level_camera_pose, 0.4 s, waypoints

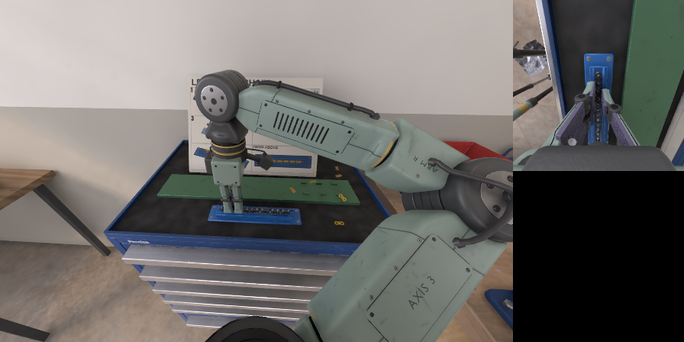R -55 314 283, -2 100 -2, 5 2 100, 9. Base. Head -1 37. Camera 354, 0 60 80, 100 0 0
R486579321498600498505502600009 B500500500 E500500

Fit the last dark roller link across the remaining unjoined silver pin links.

R486579321498600498505502600024
